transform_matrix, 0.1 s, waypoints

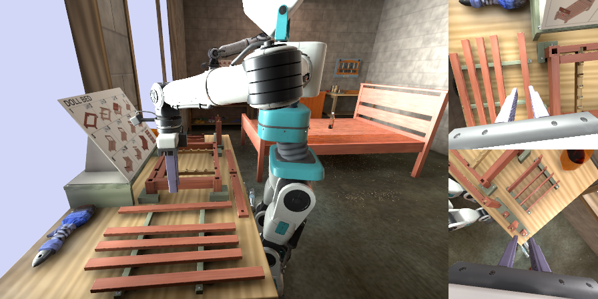R 418 -382 253, 0 0 -100, 80 -60 0, 30. L 366 391 107, 0 1 -100, 29 -96 -1, 31. Base. Camera 127 892 425, 16 -92 -36, -98 -18 1
right matrix: 0.597 0.802 0.004 0.418 0.802 -0.597 -0.001 -0.382 0.002 0.004 -1.000 0.253; gripper: 0.030
left matrix: 0.956 0.295 0.000 0.366 0.295 -0.956 0.006 0.391 0.002 -0.005 -1.000 0.107; gripper: 0.031
base: 0.000 0.000 0.000

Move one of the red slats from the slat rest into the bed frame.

right matrix: 0.597 0.802 0.001 0.419 0.802 -0.597 -0.004 -0.381 -0.002 0.003 -1.000 0.254
left matrix: 0.956 0.294 0.002 0.366 0.294 -0.956 0.005 0.391 0.003 -0.004 -1.000 0.106
base: -0.001 0.001 -0.032
